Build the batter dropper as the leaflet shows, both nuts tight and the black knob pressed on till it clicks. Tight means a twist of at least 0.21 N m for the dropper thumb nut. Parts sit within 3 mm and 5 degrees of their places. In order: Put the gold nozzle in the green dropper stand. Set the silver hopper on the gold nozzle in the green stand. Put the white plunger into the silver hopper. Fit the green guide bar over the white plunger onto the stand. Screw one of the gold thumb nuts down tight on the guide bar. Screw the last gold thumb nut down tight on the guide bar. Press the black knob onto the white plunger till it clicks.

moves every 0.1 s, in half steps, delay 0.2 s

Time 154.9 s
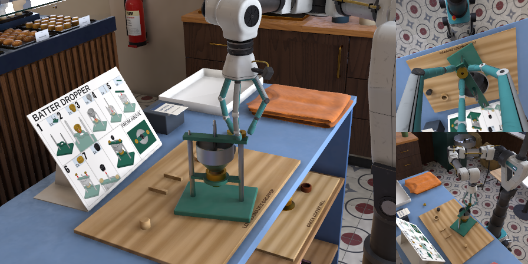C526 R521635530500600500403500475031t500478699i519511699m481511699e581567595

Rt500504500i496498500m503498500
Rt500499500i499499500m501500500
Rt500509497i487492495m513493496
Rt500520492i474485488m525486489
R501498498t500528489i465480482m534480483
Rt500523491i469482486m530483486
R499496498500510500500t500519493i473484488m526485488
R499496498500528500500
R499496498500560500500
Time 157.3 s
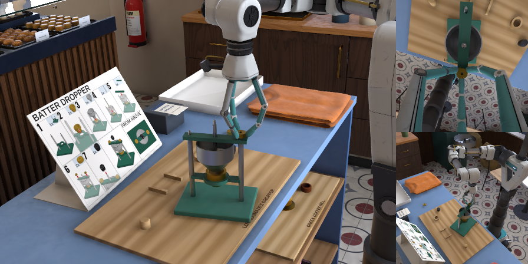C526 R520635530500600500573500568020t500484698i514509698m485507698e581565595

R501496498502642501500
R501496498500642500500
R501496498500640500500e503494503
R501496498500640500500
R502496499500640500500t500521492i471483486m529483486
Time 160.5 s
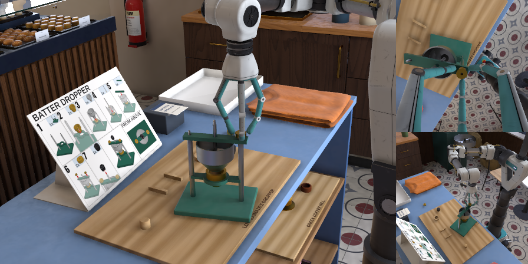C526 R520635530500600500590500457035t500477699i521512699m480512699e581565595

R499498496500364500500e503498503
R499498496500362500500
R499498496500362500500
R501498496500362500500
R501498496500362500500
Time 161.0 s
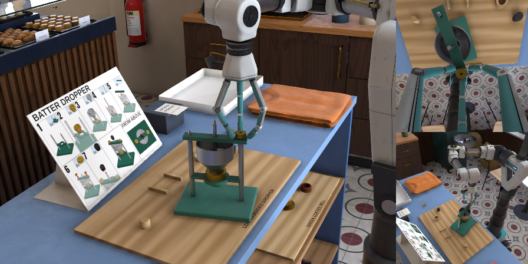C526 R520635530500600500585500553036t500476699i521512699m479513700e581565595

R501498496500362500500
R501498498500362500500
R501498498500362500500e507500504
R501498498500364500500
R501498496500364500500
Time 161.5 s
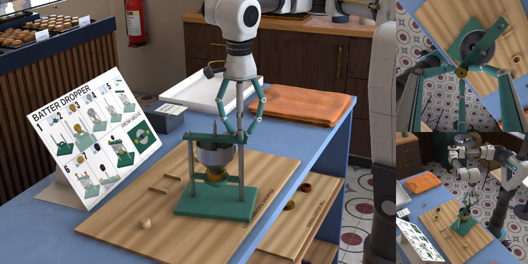C526 R520635530500600500500500600036t500476699i521512699m479513700e581566595

R501498496500364500500
R501498496500362500500
R501498496500362500500
R501498496500362500500
R499498496500370500500e502498501
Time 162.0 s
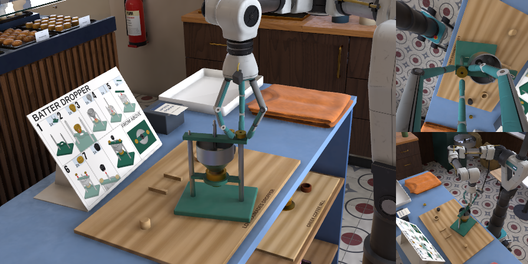C526 R520635530500600500416500554036t500476699i521512699m479513700e581566595

R499498498500408500500
R501498498500450500500
hold
R501498496
hold
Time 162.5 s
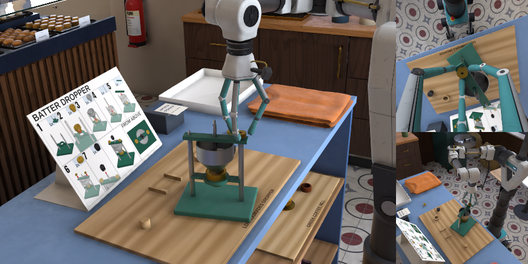C526 R520635530500600500403500477036t500476699i521512699m479513700e581566595

hold
Rt500504500i496497500m505497500
hold
Rt500504500i496497500m505497500
Rt500504500i496498500m504498500
Rt500502500i496498499m504498499
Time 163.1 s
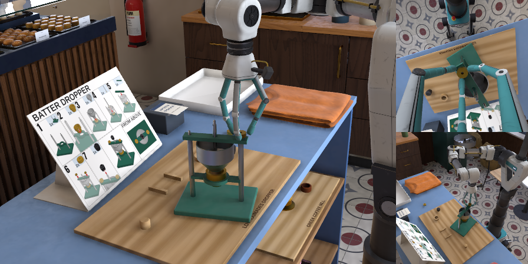C526 R520635530500600499403500475029t500479699i518510699m482510700e581566595

Rt500511496i484491494m516491494
Rt500519492i474485488m526485488
Rt500519493i474485488m526485488
R501498498502510501500t500519493i473484488m526485488
R501498498502528501500m527485487
R501496498502560501500t500519493i472483487
R501496496500596500500i472484487m526484487
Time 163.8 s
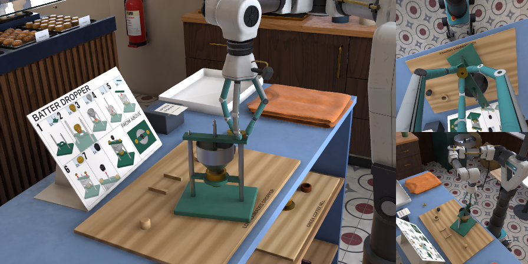C526 R520635530500600500403500476021t500483698i515509699m486508699e581566595

R501496496500622500500
R499498496500634500500i470486487m525483488
R499498496500640500500
R499498496500640500500e505492503
R499496498500642500500
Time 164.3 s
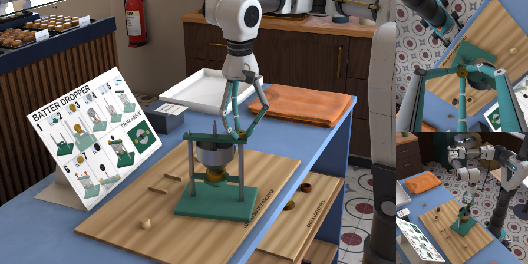C526 R521635530500600500409500542021t500483698i516508699m487509699e581567595

R499496498500642500500
R499498498500642500500t500522492i469486486m527482487
R499498498500640500500t500525490i466484484m531481484
R499496498500640500500t500528489i462481481m535479481
R499496498500642500500t500529488i462479480m538478480
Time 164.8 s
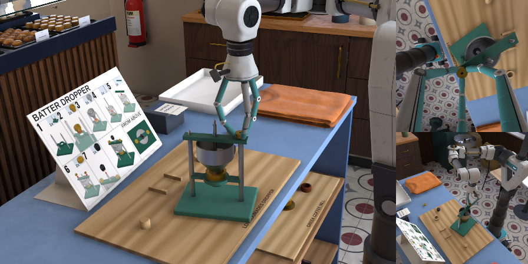C526 R521635530500600500489500599021t500483698i515508699m486508699e581566595

R501496498502642501500
R501496498502642501500
R500496500502642501500e505492503
R500496500500642500500
R500496500500642500500
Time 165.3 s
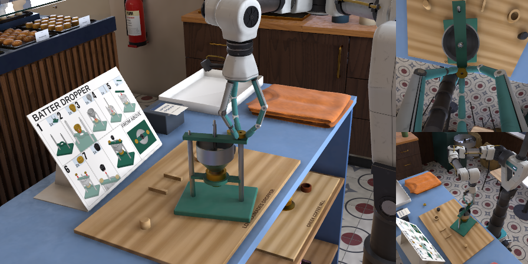C526 R521635530500600500580500560020t500483698i515508698m486508699e581566595

R500496500500640500500
R500496500502640501500
R500496500502642501500
R501496498502642501500
R502496499500642500500e505494503
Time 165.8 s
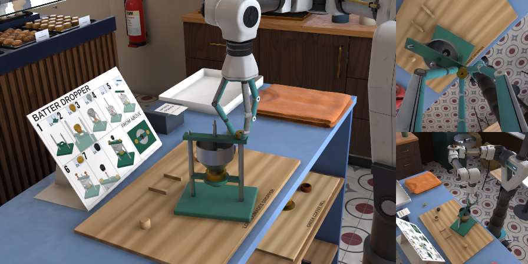C526 R520635530500600500593500463020t500484697i515509698m486508699e581565595

R502496499500640500500
R502496499500642500500t500525491i465481483m534479482
R501498498500630500500t500526490i463480481m536478480
R501496498500608500500t500528489i461478480m538477479
R501496498500574500500t500525491i465481483m535479482
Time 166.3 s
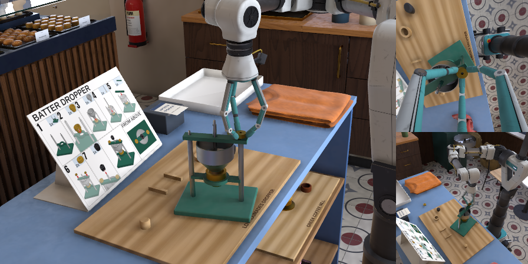C526 R520635530500600500515500401021t500484697i515509698m486508699e581564595

R501496498500540500500t500518494i472485488m527484488
hold
hold
Ri471485487m527483487
hold
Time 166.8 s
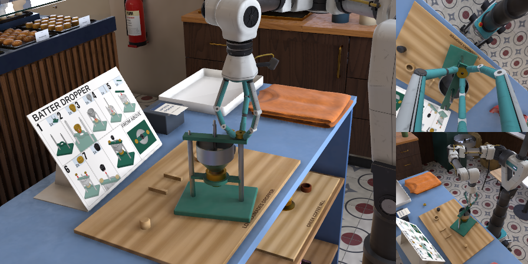C526 R520635530500600499464499407021t500483698i515509699m486509699e581565595

Rt500514496i478488491m520487491
Rt500505499i492496498m507496498
R502498499502496501500t500499500i501500500m499500500
R502498499502488501500t500499500i501501500m499501500
R501498496502474501500t500498500i501501500m499501500
R501498496501438498500t500498500i501500500m499500500
R501498496501402498500t500498500i502500500m499501500e503498503
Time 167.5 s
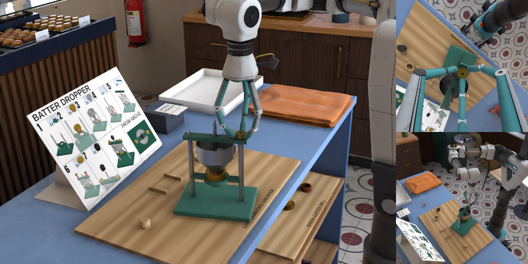C526 R520635530500600500470500405026t500481698i517511699m484510699e581564595

R501498496500376500500t500500499m499501499
R501498496500366500500
R501498496500364500500
R501498496500362500500
R499498498500362500500
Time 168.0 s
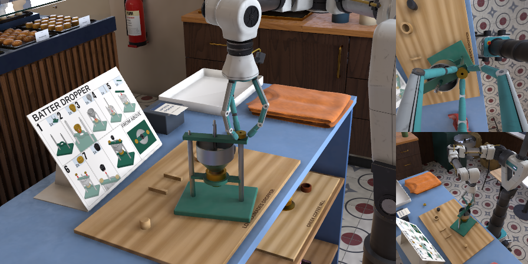C526 R521635530500600500541500409029t500481697i519511699m482511699e581564595

R501498498500362500500t500499501i501501500m499500501
R501498496502364501500e503498503
R501500496500364500500
R499498496500362500500t500498501m498501500
R499498496500362500500t500498501
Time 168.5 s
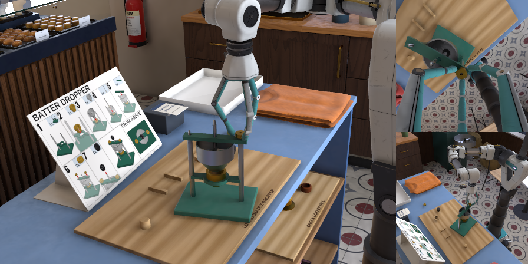C526 R521635530500600500600500496031t500479698i520512699m481511700e581565595

R501498496500362500500t500498501
R501498496500362500500t500498501i501500500
R501498496500362500500e505496503
R499498498500364500500
R501498498500364500500t500499500
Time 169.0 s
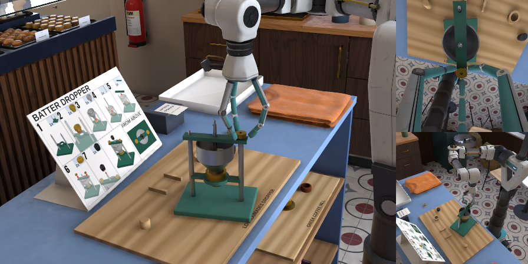C526 R521635530500600500564500576035t500477700i521512700m479512699e581566595

R501498498500364500500
R501498496500362500500
R501498496500362500500
R499498496500362500500
R499498496500362500500
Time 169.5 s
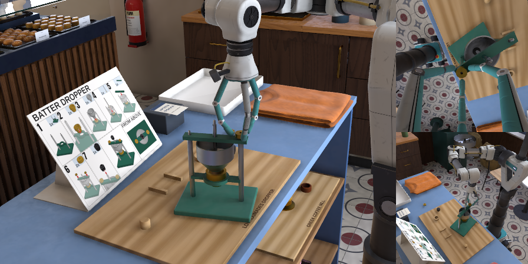C526 R521635530500600500470500595036t500476700i521512700m479512699e581566595

R501498498500362500500e507502504
R501498498500362500500
R501498498500364500500
R501500496500370500500
R501498496500408500500
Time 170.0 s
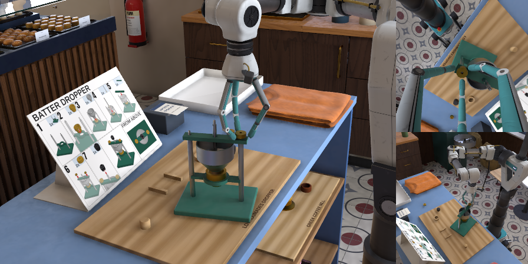C526 R520635530500600500403500526036t500476700i521512700m479512699e581566595

R501498496500450500500
hold
hold
hold
hold
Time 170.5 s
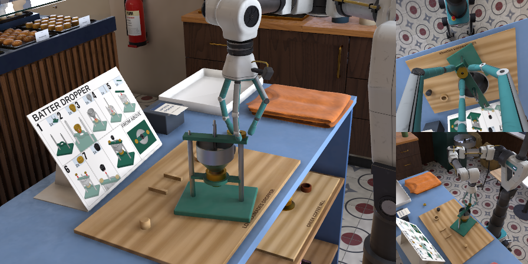C526 R521635530500600499403500475036t500476700i521512700m479512699e581567595

Rt500505500i495498500m504497500
hold
Rt500505500m504497500
Rt500501500i499500500m501500500
Rt500508497i489494496m510494496
Rt500516494i479488492m520489492
R501498498502510501500t500516494i479488491m519489492
R501498498502528501500t500518494i476485490m522487491
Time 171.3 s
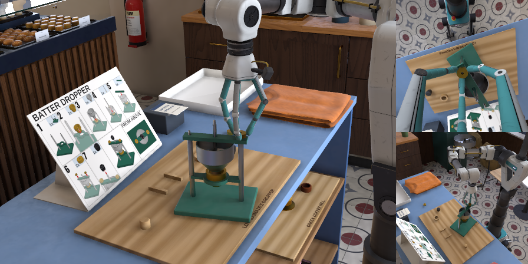C526 R521635530500600499403500475023t500483699i516510699m485508698e581567595

R499498498500560500500t500520492i472483487m526485488e502490501
R499498498500596500500t500521492i471483487m526484488
R501498496500622500500i469484486m526483488
R501496496500634500500t500522492i468485486m526483488
R499498496500640500500t500525490i464483483m529481485
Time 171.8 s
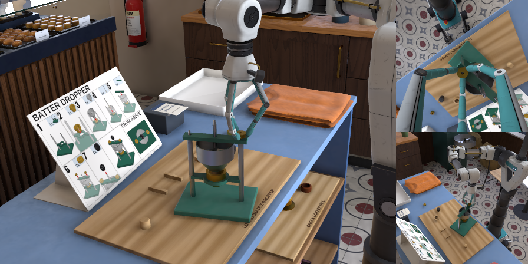C526 R521636530500600500401500513021t500483698i517508699m487509698e581566595

R499498498500640500500t500526490m530480484
R499498498500642500500t500528489i462481481m533479483
R499498498500642500500t500529488i460480479m535478481
R499498498500642500500
R498496499500642500500
